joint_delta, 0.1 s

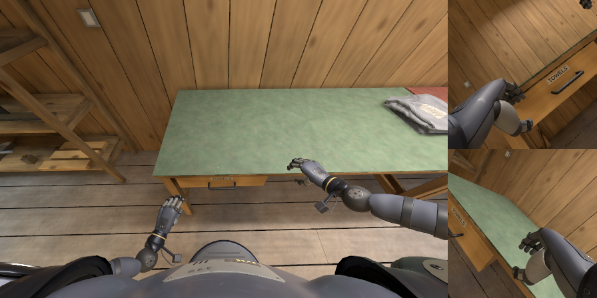R joints 34 86 -81 122 -50 -19 119, 430 -296 891, 38 18 -91, 81 40 42, 41, tips 15 19 124, 21 74 125, 4 75 125, -13 75 122, -28 77 109. L joints -12 49 -60 98 -106 -54 138, 344 194 753, 71 -21 -67, -64 19 -74, 45, tips 15 -17 124, 21 -77 125, 4 -77 125, -12 -77 122, -27 -79 110. Torso joints 748. Base. Head 0 52. Camera 125 0 1453, 62 0 -79, 0 -100 0

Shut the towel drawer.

done
